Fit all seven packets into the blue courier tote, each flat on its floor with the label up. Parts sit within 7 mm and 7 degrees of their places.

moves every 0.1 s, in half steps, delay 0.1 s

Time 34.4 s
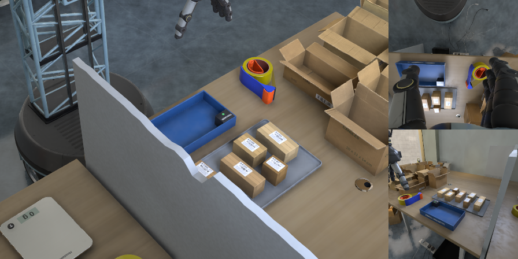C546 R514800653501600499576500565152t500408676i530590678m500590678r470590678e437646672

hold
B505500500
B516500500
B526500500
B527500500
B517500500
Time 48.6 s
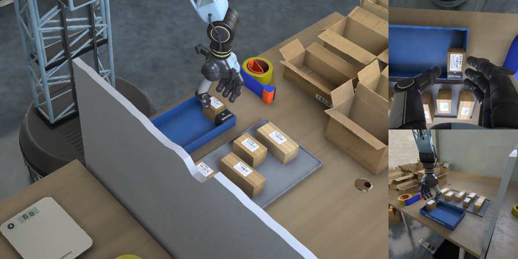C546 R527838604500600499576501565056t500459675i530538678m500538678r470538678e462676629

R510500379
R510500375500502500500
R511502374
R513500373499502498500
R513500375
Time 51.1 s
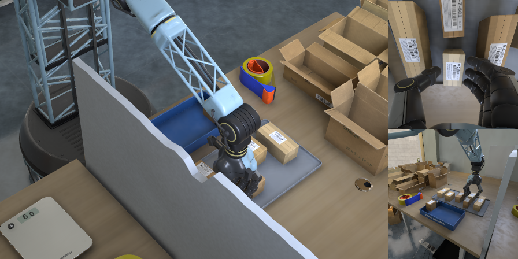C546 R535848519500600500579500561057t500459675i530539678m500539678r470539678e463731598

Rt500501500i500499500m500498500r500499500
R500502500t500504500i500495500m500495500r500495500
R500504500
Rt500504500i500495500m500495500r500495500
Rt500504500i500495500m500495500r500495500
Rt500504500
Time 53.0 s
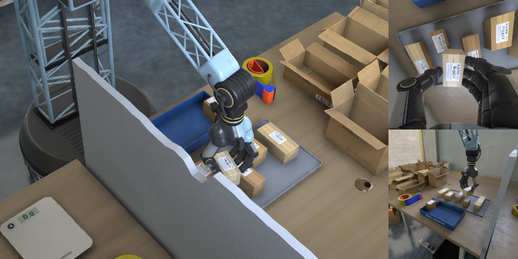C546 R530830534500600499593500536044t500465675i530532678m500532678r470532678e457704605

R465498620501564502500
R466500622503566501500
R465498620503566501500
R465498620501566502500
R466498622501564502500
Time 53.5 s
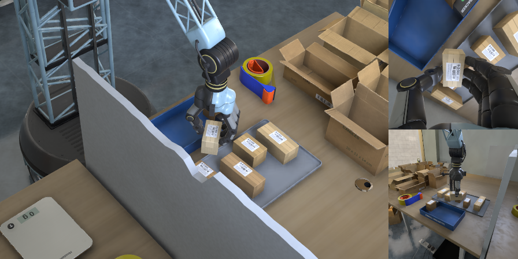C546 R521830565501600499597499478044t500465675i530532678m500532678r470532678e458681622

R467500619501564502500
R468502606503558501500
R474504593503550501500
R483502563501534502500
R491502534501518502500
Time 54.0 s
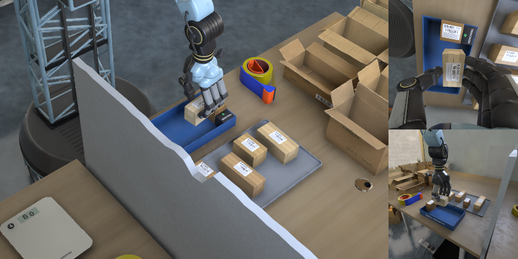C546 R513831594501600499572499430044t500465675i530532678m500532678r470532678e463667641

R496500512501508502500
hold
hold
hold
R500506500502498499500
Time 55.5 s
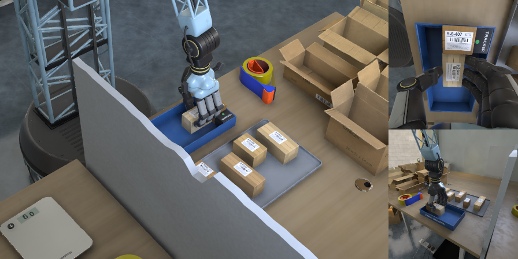C546 R512848599501600499566499425044t500465675i530532678m500532678r470532678e471676636

hold
R502500499t500504499i500497499m500497499r500497499
R502502499t500499500i500499500m500499500r500499500
Ri500501500m500501500r500501500
hold
Rt500499500i500502500m500502500r500502500
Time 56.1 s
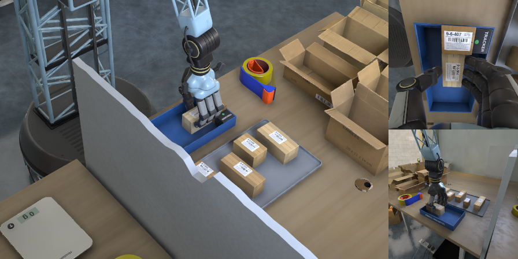C546 R512848599501600499566499425047t500463675i530533678m500533678r470533678e472676636

R500498500i500502500m500502500r500502500
R500486500t500496500i500505500m500505500r500505500
R500470500t500495500i500504500m500504500r500504500
R502456496500496500500t500497500
R507450488500490500500t500499500i500502500m500502500r500502500
R521464465500476500500
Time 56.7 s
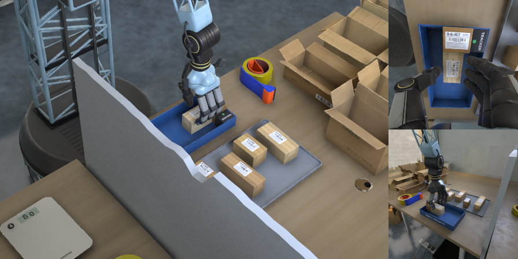C546 R513843599501600499567499425055t500459675i530538678m500538678r470538678e469673638

R533484441500458500500
R549500416500440500500e481542436
R559500400499428498500
R564500392498422497500
R566500391498422497500
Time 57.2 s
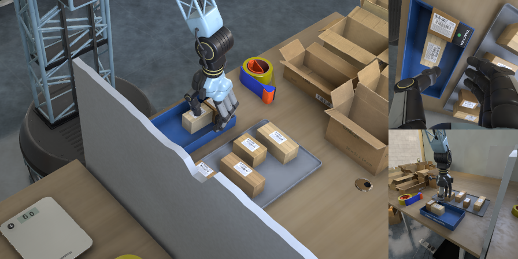C546 R523838582501600499591499459056t500459675i530539678m500539678r470539678e464678628

R567500393501422497500
R566500391501422497500
R564502392498422497500
R563502398498426497500
R558506408498432497500
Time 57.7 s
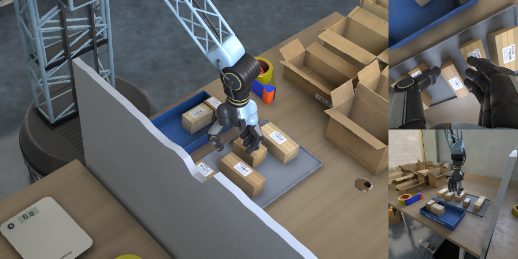C546 R540838554502600501596498529057t500459675i530539678m500539678r470539678e462701609

R551512420500440496500
R536512446498458497500
R521510470499478498500
R511504491497492499500
hold
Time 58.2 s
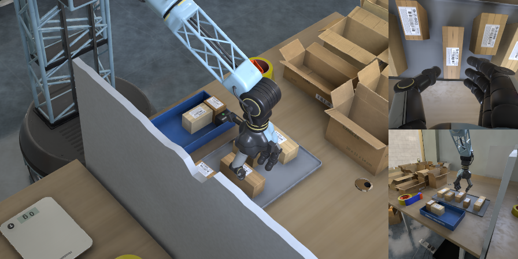C546 R550840536503600503573496568057t500459675i530539678m500539678r470539678e467723602

hold
hold
R497514499
R496528498
R497534499
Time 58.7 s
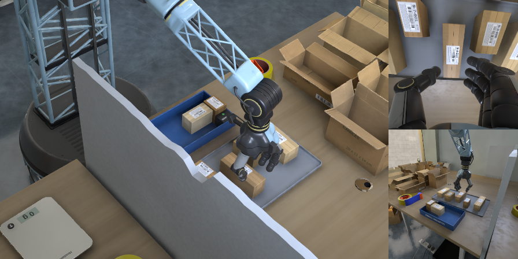C546 R551841536503600502573497568057t500459675i530539678m500539678r470539678e467723602

R500526500
R500512500
hold
hold
hold
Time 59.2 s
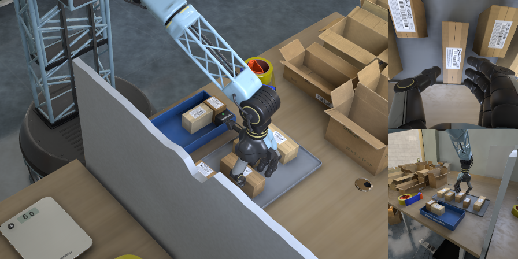C546 R550846536503600502573497568057t500459675i530539678m500539678r470539678e468727601

R500502500t500501500i500499500m500498500r500498500
R500504500t500504500i500495500m500495500r500495500
hold
Rt500504500i500495500m500495500r500495500
Rt500504500i500495500m500495500r500495500
Rt500504500
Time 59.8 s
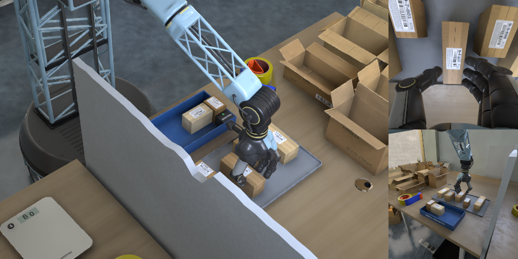C546 R550847536503600502573497568048t500462676i530534678m500534678r470534678e468727601

Rt500501500i500500501m500499500r500499500
Rt500504499i500499499m500498499r500499499
R500498500t500508498i500497499m500496499r500497499
R498490501500502500500t500510498i500495499m500495499r500496499
R496466505500504500500i500495499m500495499r500495499
R490440511500508500500m500494499e483452506
R480422532500520500500t500509498e464422511
R464424554500534500500e456398521
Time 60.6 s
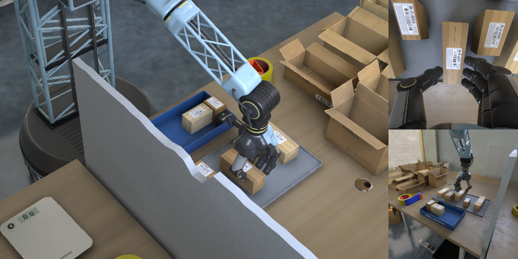C546 R550841537503600501575497566045t500464675i530532678m500532678r470532678e466722602

R451442575501546502500i500495499e457388533
R440468588501554502500
R434490597503560501500
R430496602503566501500
R428498603501568502500
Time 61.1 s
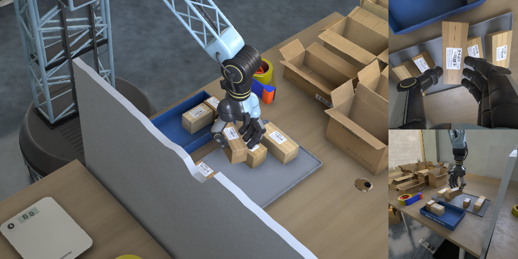C546 R537829556504600499595496530044t500464675i530532678m500532678r470532678e456694611

R430498605501566502500
R431498607503566501500
R430498605503566501500
R430500605503566501500
R430500605501566502500
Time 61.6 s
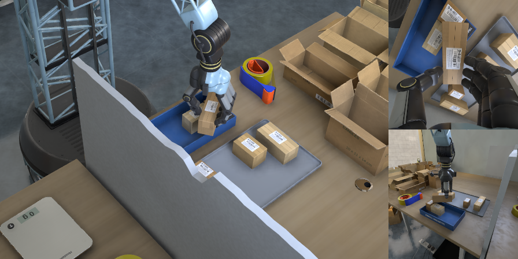C546 R518829583504600497595495470044t500464675i530532678m500532678r470532678e455672630

R436500596502562503500
R444502583501554502500
R461504558501538502500
R477502534501520502500
R491500515503508501500
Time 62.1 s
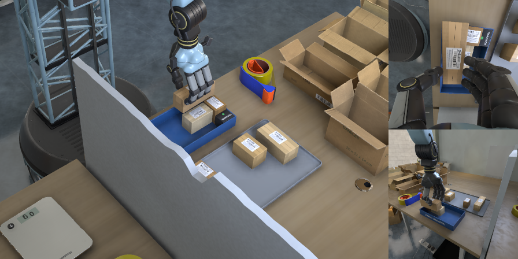C546 R503830606503600495568495427044t500464675i530532678m500532678r470532678e457660647

hold
hold
hold
R502504499
R501510497501498497500
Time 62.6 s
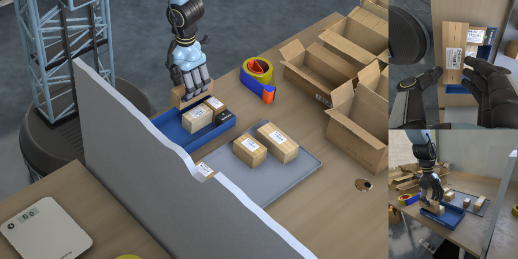C546 R502830608502600496566496425044t500464675i530532678m500532678r470532678e457659647

R499520498
R499526498
R503526498
R507524496
R503530498
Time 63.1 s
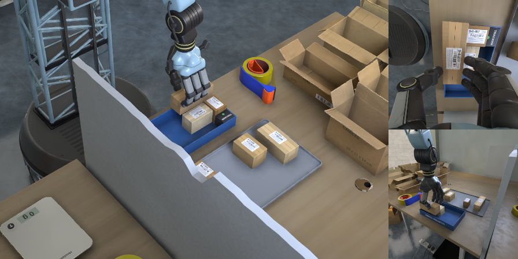C546 R502835607503600497566495425044t500464675i530532678m500532678r470532678e459663644

R503536501
R502532503
R500522504
R499510503
hold
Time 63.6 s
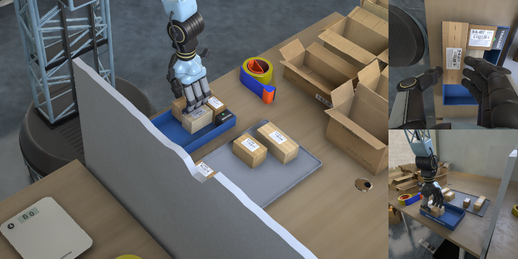C546 R503843607503600497566495425044t500464675i530532678m500532678r470532678e464668640

hold
hold
R501502502t500505499i500497499m500497499r500498500
Rt500501500i500499500m500499500r500499500
Rt500499500i500501500m500501500r500501500
Rt500499500i500501500m500501500
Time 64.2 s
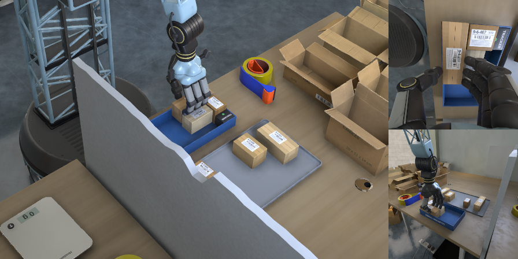C546 R503844607503600496566495425045t500464676i530532678m500532678r470532678e465668640

Rt500499500i500502500m500501500r500502500
R500498500t500499500m500502500
R503490498500498500500t500495500i500505500m500506500r500505500
R513480494500492500500t500492500i500509500m500510500r500509500
R539474482500476500500t500493500
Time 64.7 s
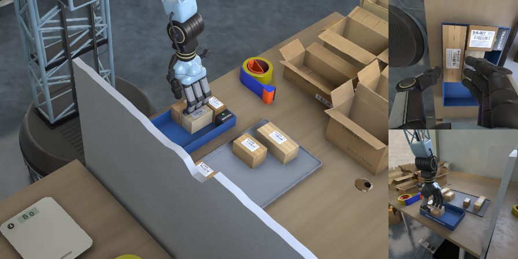C546 R503843607504600497567495426050t500462676i530535678m500535678r470535678e464668640

R565474468500460500500
R594484454501442502500m500502500
R611494447501432502500
R621500444501426502500
R622500443500426500500e517572437
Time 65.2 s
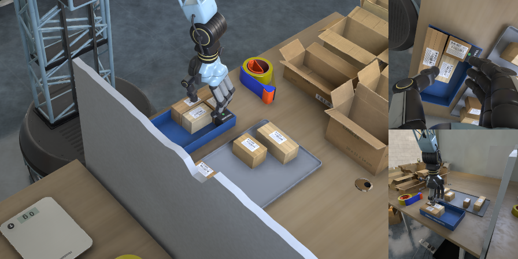C546 R522838599503600498590496458064t500455676i530543678m500543678r470542678e465673634

R622500443500426500500
R622500443500426500500
R624500444498426501500
R620502446497426499500
R609510451499434498500
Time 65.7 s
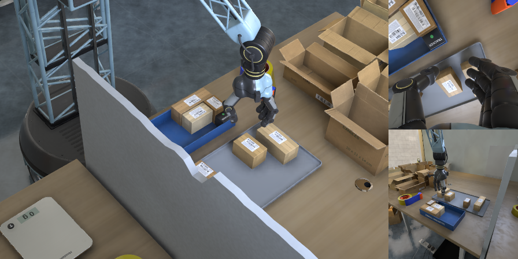C546 R554838584501600501597499524064t500455676i530543678m500543678r470542678e472694620

R592516458499444498500
R563516472497462499500
R535512487496480498500
R512506497
hold
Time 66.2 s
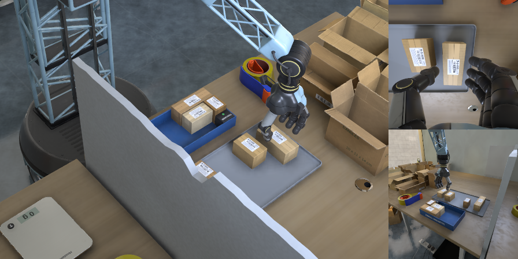C546 R574841575500600500578500562064t500455676i530543678m500543678r470542678e482714615

hold
R498498501500500500500
hold
hold
R502516499
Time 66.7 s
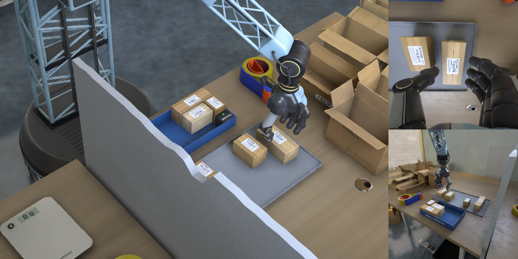C546 R574841575500600500578500563064t500455676i530543678m500543678r470542678e482714615

R502530499
R501536502
R501526502498500501500
R500514500
hold
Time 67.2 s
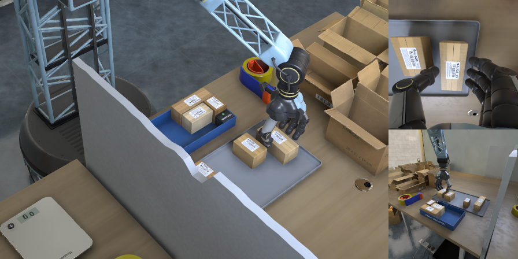C546 R575848575500600499578500563064t500455676i530543678m500543678r470542678e484717615

hold
hold
R498500501t500502500i500498500m500498500r500499500
R496502500t500505500i500495500m500495500r500495500
hold
Rt500505500i500495500m500495500r500495500
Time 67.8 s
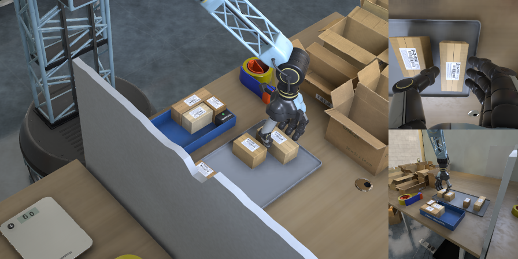C546 R574848575500600499578501563062t500456676i530541678m500541678r470541678e484718615

Rt500501500i500499500m500499500r500501500
Rt500504500i500499500m500498500r500499500
Rt500508498i500497499m500496499r500497499
R498498501t500510498i500496499m500495499r500495499
R498488501t500509498
R498470501t500509498i500494499m500494498r500494499
R496442500500504500500
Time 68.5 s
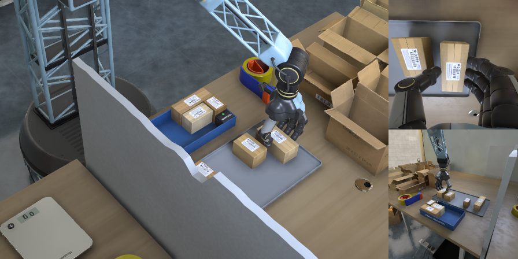C546 R574847575500600499578501563055t500460675i530538678m500538678r470538678e484717615

R487420501500508500500m500494499
R458422505500520500500
R426444510501534502500e445422507
R395472515503550501500
R378488517503558501500
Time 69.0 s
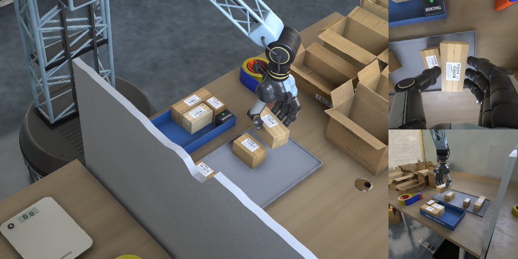C546 R563831576500600499588500547054t500460675i530538678m500538678r470538678e476701617

R368498521501562502500
R367498519501564502500
R367500519501566502500
R367498519501564502500
R368498521501564502500
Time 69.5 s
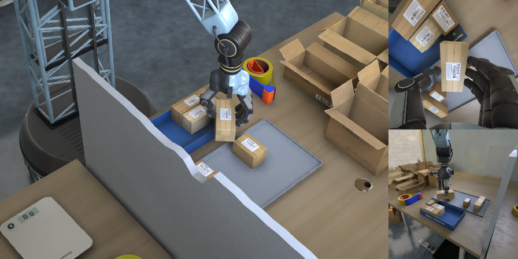C546 R529830581500600499600500492054t500460675i530538678m500538678r470538678e460681624

R368498521501564502500
R368500521501564502500
R370500520501562502500
R383504518501556502500
R403508515501546502500
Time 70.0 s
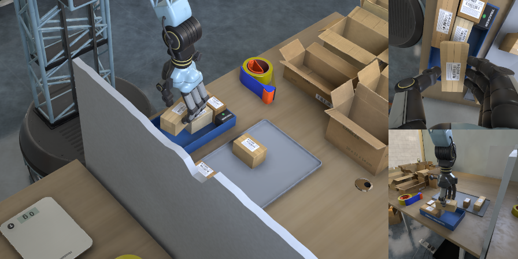C546 R495830586501600499579499439054t500460675i530538678m500538678r470538678e449667632

R435508511501530502500
R466504506501516502500
R487502501501506502500
hold
hold
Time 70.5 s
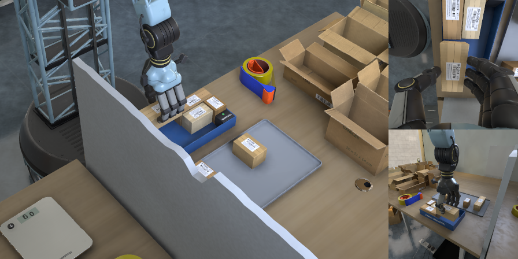C546 R483832588500600500565500424054t500460675i530538678m500538678r470538678e444663634

hold
R501502502
R501508502498498501500
R500514500
R503516501
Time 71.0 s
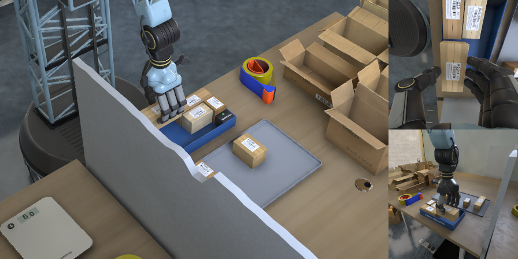C546 R483833588499600499566500425054t500460675i530538678m500538678r470538678e445664634

R504516502
R506514506
R506510506
R503510505
R499530503
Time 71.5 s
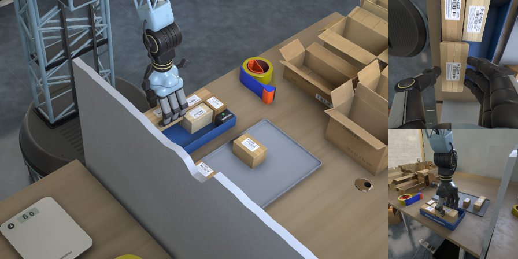C546 R484837589499600499566500425054t500460675i530538678m500538678r470538678e448666632

R495550503
R495550503
R497534502
R498514501
R498504501
